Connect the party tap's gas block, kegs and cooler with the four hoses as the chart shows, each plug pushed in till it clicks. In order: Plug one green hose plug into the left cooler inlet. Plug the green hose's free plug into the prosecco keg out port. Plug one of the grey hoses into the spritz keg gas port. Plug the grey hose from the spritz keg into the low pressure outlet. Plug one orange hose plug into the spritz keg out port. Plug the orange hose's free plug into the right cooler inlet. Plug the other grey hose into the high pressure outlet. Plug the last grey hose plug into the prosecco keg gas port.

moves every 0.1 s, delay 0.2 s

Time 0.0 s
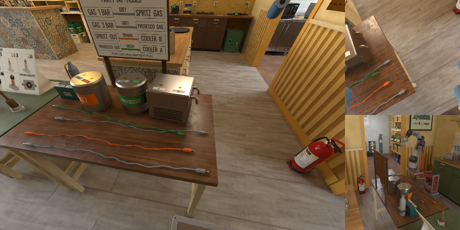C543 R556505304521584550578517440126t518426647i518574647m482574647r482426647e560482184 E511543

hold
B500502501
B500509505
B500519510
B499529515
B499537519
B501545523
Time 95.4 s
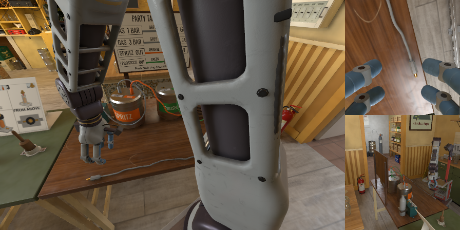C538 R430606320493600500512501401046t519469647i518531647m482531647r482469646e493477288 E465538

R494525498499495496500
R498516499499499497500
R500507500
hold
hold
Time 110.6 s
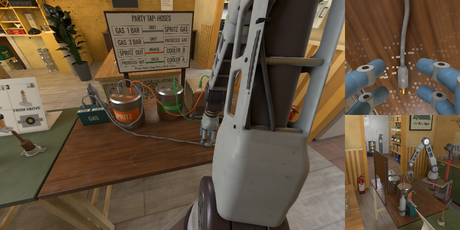C538 R541623359500600500512500599031t519475647i518523647m482524647r482476647e535479314 E465538

R500518500t500498501i500504501
R500513500
R500508500
hold
hold
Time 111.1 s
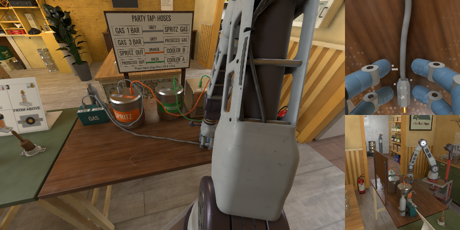C538 R541633358500600500513500599026t519478646i518521646m482522646r482479646e536483322 E465538

Rt500501500i500499500m500499500r500501500
Rt500504500i500496500m500495500r500504500
hold
Rt500504500i500496500r500504500
Rt500504500i500496500m500495500r500504500
Rt500504500i500496500r500504500
Rt500504500i500496500m500495500r500504500
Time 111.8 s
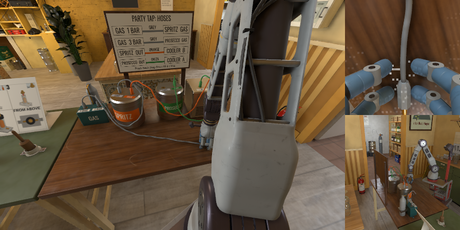C538 R541633358500600500513500599019t519482646i518517646m482517646r482482646e536483322 E465538

Rt500504500i500496500m500500501r500504500
Rt500504500i500496500r500499500
Rt500504500i500496500m500501500
Rt500504500i500496500r500499500
Rt500504500i500496500
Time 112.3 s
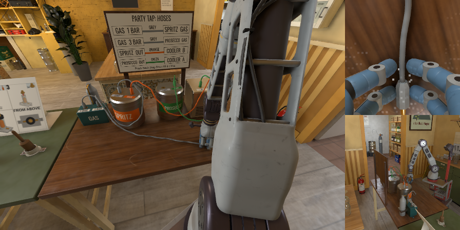C538 R541633359501600500513500599008t519488646i518511646m482515647r482484647e536483322 E465538

Rt500505500i500495500
Rt500505500
Rt500506500i500494500
Rt500507499i500493499
Rt500509496i500488495m500490497r500509497
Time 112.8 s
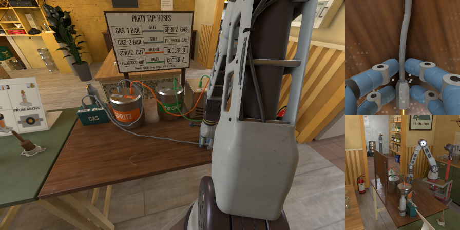C538 R541632358500600500513500599004t519490648i518510648m482516647r482483647e536483321 E465538

Rt500523487i500469482m500471486r500529486
Rt500534477i500456466m500457472r500543472
Rt500538474i500452460m500455466r500545467
Rt500537474i500453461m500455467r500544468
R499497501502500500500
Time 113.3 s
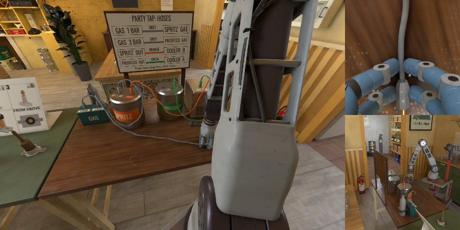C538 R541633358500600500513500599001t519491648i518508647m482513646r482487646e536483322 E465538

R496490502503499500500
R492478503505500500500
R488468505507501501500
R483457507508503505500
R478449510508506509500
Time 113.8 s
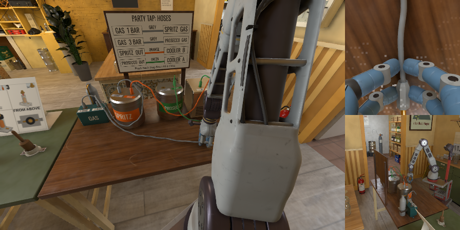C538 R538624360500600507513493599001t519491647i518508647m482513646r482487645e534478312 E465538

R474443512509509514500
R470443512509509519500
R466445512509509524500
R463447512509509527500
R461452512509508529500
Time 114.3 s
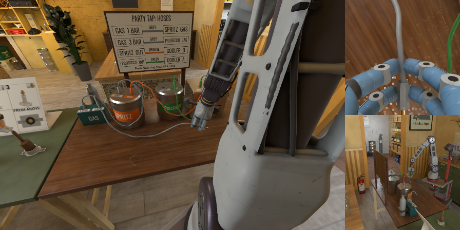C538 R525599365479595522528484595001t519491647i518508647m482513646r482487645e531470285 E465538

R460458511508506530500
R459465511508505531500
R458468513508504531500
R460471521510504531500
R464474530511505531500
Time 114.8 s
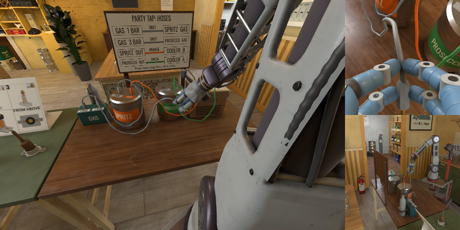C538 R503576372440569539547491588001t518491647i518508647m482513646r482487645e530469278 E465538

R476481543511509529500
R488488555512513526500
R502499563512517522500
R510507565512519519500
R508513563512518514500
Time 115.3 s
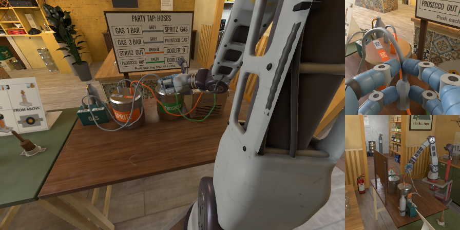C538 R489563393424525560562500578001t518491647i518508647m482513646r482487645e532474301 E465538

R500516559511515510500
R492517549508509506500
R487516537506504503500
R488511524
R491508514501500500500
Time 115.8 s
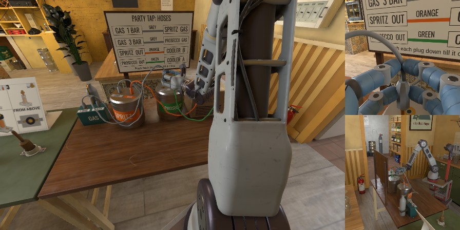C538 R489569425438498578578501562001t518491647i518508647m482513646r482487645e528488329 E465538

R496503506
hold
hold
hold
hold
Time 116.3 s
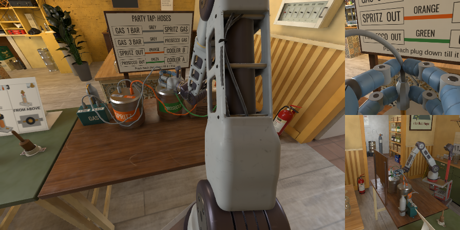C538 R487571428438497578579500562001t518491647i518508647m482513646r482487645e527490333 E465538

hold
hold
R501502500
R501504500
R501507499500500499500
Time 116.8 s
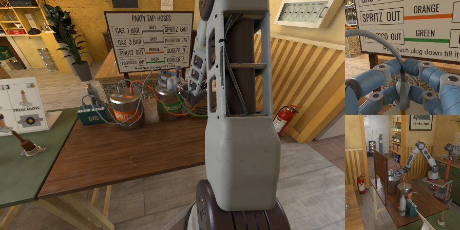C538 R487571428438497578579500562001t518491647i518508647m482513646r482487645e527490333 E465538

R500509499501500498500
R500510499
R500511499
R501511499
R501512500
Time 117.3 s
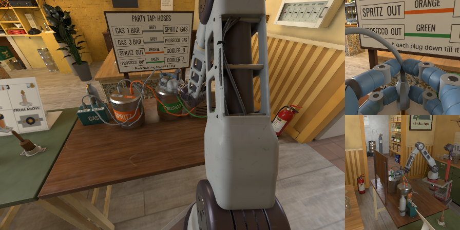C538 R487575428438498578578498562001t518491647i518508647m482513646r482487645e527493336 E465538

R501512500
R501514500
R501515500
R500517500
R500515500
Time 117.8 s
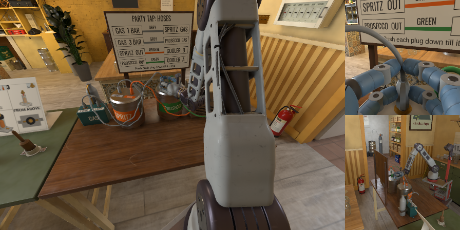C538 R487580428438497578578498562001t518491647i518508647m482513646r482487645e527496340 E465538

R500516500
hold
hold
R500510500
R500505500
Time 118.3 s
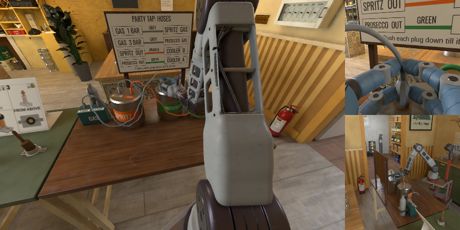C538 R487580428438495578578498562001t518491647i518508647m482513646r482487645e527497341 E465538

R500504500
hold
hold
hold
hold
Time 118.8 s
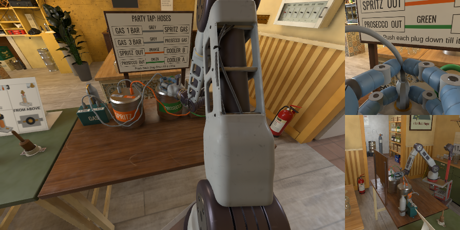C538 R487580428438497578578498562001t518491647i518508647m482513646r482487645e527496340 E465538

hold
hold
hold
hold
hold
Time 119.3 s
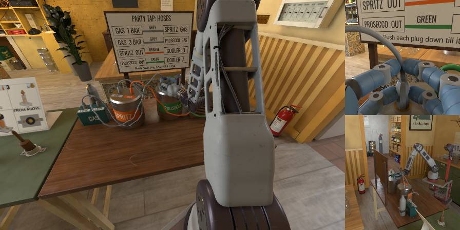C538 R487580428438497578578498562001t518491647i518508647m482513646r482487645e527496340 E465538

hold
R500504500
R500502500t500531480i500459469m500461473r500538475
R500499500t500509493i500484489m500483491r500516492
Rt500484499i500515499m500511500r500489501
R501499500t500477500i500525500m500520501r500480501
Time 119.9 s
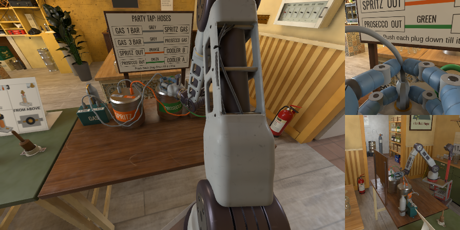C538 R487580427438497578578498562002t518490647i518508647m482513646r482487645e527495339 E465538

R503499497499500500500t500473500i500529500m500523500r500477501
R506499493498501500500t500486500i500518501m500521500r500484501
R511498486497502500500t500496500i500506500m500515499r500494500
R517497479497503500500t500502500r500500501
R524496470496505500500m500507500r500501500
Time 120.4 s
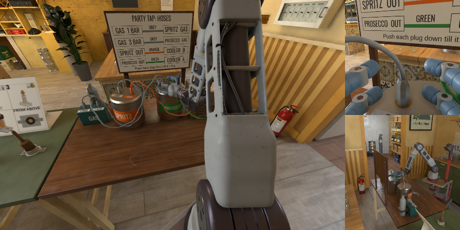C538 R491579423440500580580500560053t518465646i518534646m482537646r482466647e528493336 E465538

R528496465494505500500t500501500i500499500m500503500r500501500
R530495463491502502500m500498501
R529494466487498504500m500493501
R526490469484495505500m500492501
R523486472483492504500
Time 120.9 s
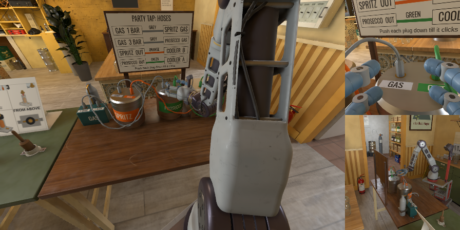C538 R505576406442511581581513557050t518467646i518533646m482538647r482467647e535483322 E465538

R519483474482490501500
R516480476482490496500
R512476477484491491500
R508474479486493487500
R505472480488495483500
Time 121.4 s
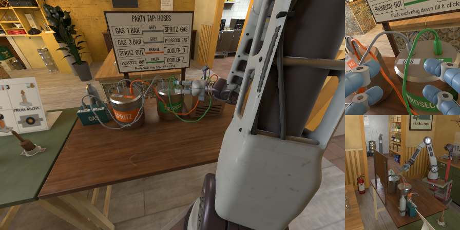C538 R513568393432533565573527562050t518467646i518533646m482533647r482467647e538473296 E465538

R503471481491497481500
R502471480494499481500
R501472480496501482500
R502474481499503484500
R502478484501503488500
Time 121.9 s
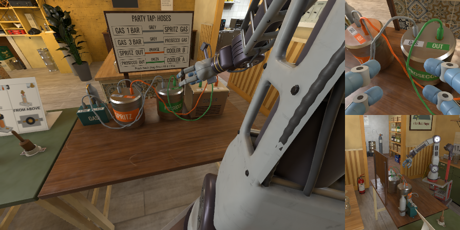C538 R515553381447564556578510562050t518467646i518533646m482533647r482467647e528469267 E465538

R501484488501502492500
R501490492501502495500
R500495496
hold
hold
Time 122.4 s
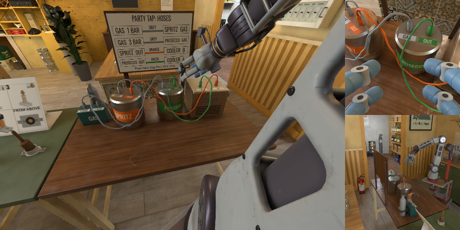C538 R516547377457568559581500559050t518467646i518533646m482533647r482467647e525470253 E465538

hold
hold
hold
hold
hold
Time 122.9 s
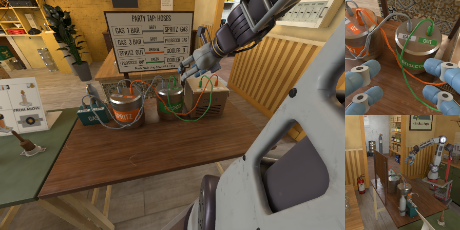C538 R516547377457568559581500559050t518467646i518533646m482533647r482467647e525470253 E465538

hold
hold
hold
hold
hold
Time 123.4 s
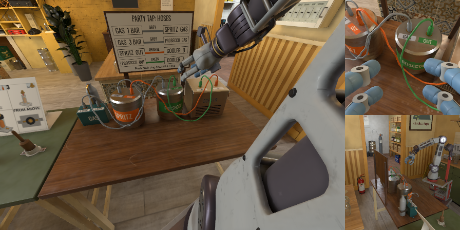C538 R516547377457568559581500559050t518467646i518533646m482533647r482467647e525470253 E465538

hold
hold
hold
hold
hold
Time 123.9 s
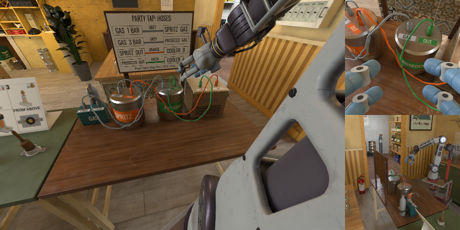C538 R516547377457568559581500559050t518467646i518533646m482533647r482467647e525470253 E465538

done
